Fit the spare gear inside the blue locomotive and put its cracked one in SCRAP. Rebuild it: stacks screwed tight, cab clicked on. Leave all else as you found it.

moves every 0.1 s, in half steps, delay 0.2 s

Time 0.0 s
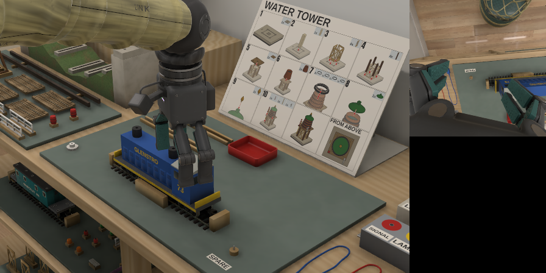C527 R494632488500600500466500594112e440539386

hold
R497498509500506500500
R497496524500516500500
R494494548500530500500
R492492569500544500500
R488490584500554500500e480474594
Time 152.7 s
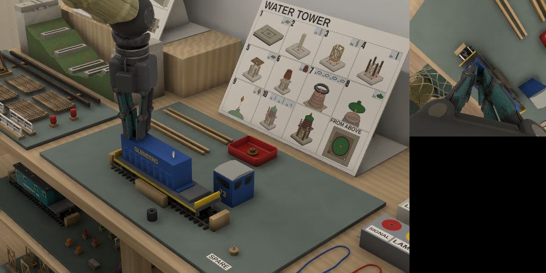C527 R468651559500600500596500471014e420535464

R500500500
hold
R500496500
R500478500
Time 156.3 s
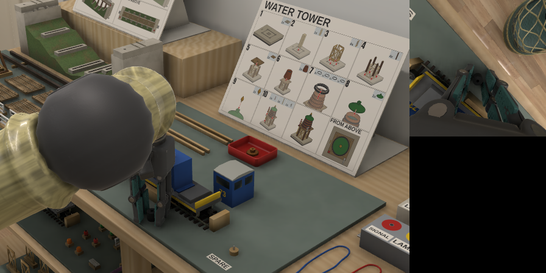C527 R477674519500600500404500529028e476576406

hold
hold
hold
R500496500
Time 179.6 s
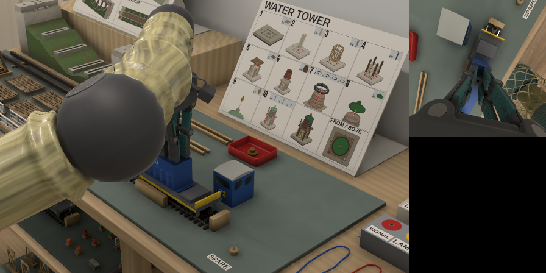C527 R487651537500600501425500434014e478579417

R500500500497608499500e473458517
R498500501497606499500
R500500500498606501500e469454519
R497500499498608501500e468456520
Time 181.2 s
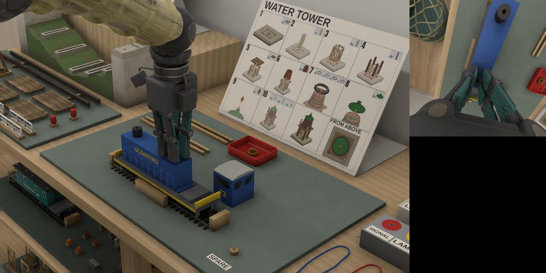C527 R487651537500600501579500562014e444541437

R498500501497606499500
R498500501498600501500e435480560
R498500501497566499500
R498500501497528499500
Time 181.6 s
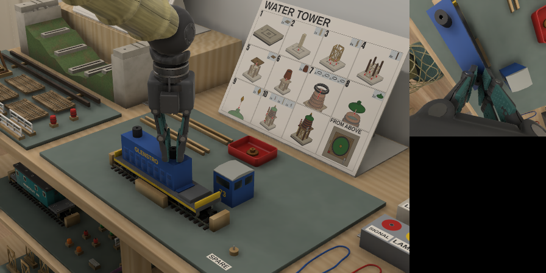C527 R487651537500600501599500486014e430534448

hold
hold
R498500501500500500540
R498500501500500500540
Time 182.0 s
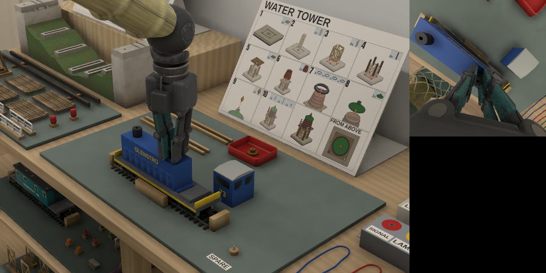C527 R487651537500600500591500458014e424533454

R498500501500500500540
R500500500500500500540
R500500500500500500519
hold
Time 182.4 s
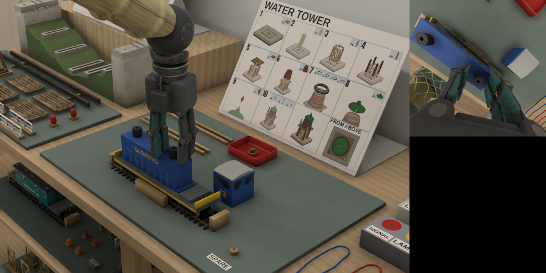C527 R487651537500600500591500458054e424533454

R500498500
R502488499500488500500e499498496
R509478499500474500500e497496495
R527474501500454500500e520506484
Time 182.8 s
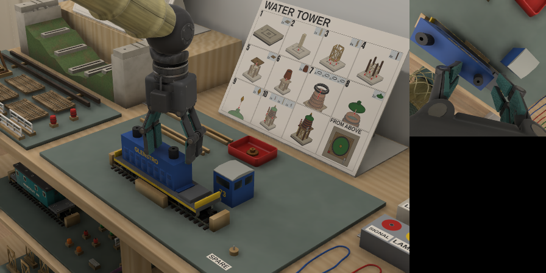C527 R487651537500600500591500458074e424533454

R548476503500438500500e553520471
R572488501501432502500e578536465
R583500501501430502500e586548469
R583518501500428500500e588558476
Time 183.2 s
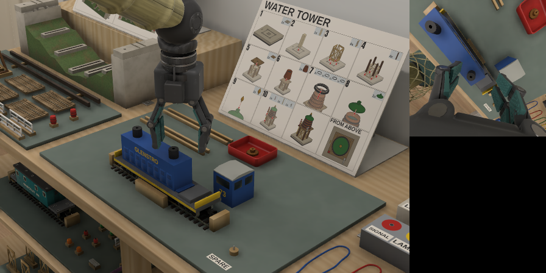C527 R493646537500600500599500488074e429534451

R577532502500428500500e582564482
R562544501500436500500e569560486
R540548501502446499500e554548490
R518536502501462497500e531530493
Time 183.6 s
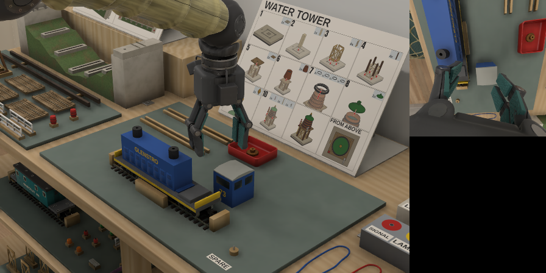C527 R510649537499600500591501541074e447547445

R506520501501478497500e515514497
R500508500
R500502500500498500500
hold
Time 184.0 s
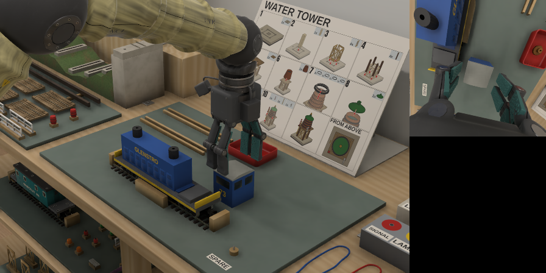C527 R516657538500600500575500566074e456554444

R498500501
hold
hold
hold
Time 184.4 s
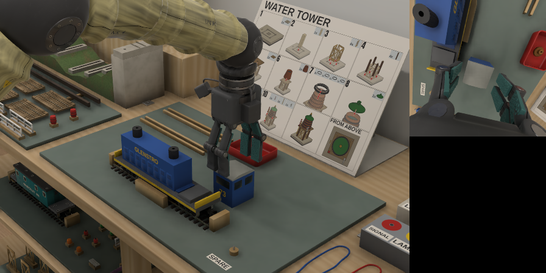C527 R516657538499600500574501567074e456554444

R497498499
hold
hold
hold
R501524502
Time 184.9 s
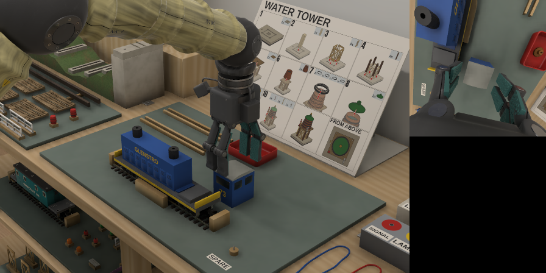C527 R516657538500600500574500567074e456554444

R501546502
R501554502
R500544500
R499524498
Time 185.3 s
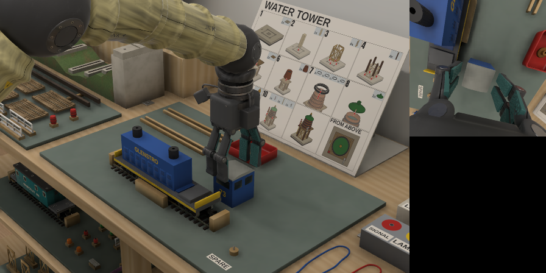C527 R516662538499600500574501567074e457556445

hold
hold
hold
R498500501500500500460
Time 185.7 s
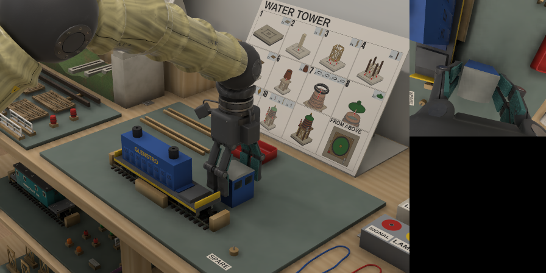C527 R516668538499600500574501567074e458558446

R498500501500500500460
R500498500500500500460
R500498500e505504494
hold
R500500500500500500460
R500500500500500500490
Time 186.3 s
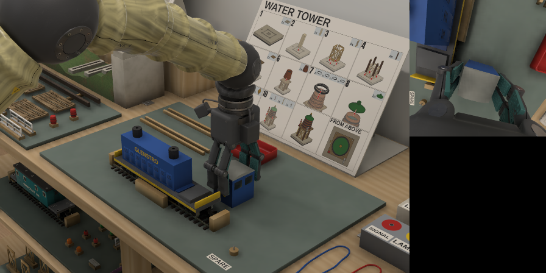C527 R516668538499600500574501567062e458558446

R500500500500500500490
R500498500500500500490
R500482500
R500458500
R496430498
